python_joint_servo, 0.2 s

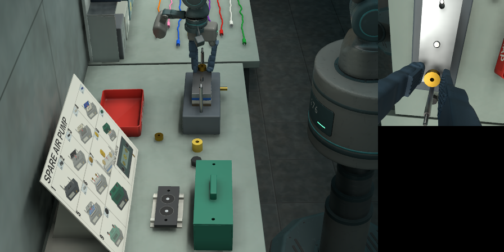R joints 26 31 114 0 35 93, 475 -214 133, -1 0 -100, 88 -47 -1, 29. Torso joints 264. Camera 965 1348 1146, -22 -77 -60, -95 30 -2
arm.servo_j([0.448, 0.544, 1.985, -0.005, 0.615, 1.620])
arm.gripper.move(0.029)
torso.move(0.264)

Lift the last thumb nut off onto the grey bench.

arm.servo_j([0.455, 0.541, 1.987, -0.002, 0.617, 1.837])
